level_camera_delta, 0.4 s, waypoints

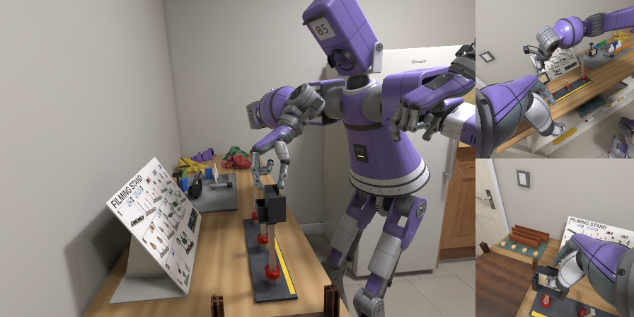R 61 206 551, 0 91 -41, -100 -2 -3, 15, tips 15 26 124, 15 68 125, 7 43 73, -10 40 65. L 381 120 568, 1 97 25, 100 0 -6, 29, tips 15 -16 124, 15 -78 125, 7 -43 74, -10 -40 66. Base. Camera 1283, -2 25 97, 100 6 0

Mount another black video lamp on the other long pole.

R474474554506485506524t500481500i500518500m499500502r500500500 L500500500t499501500i500500500m500500500r500500499 B500500500
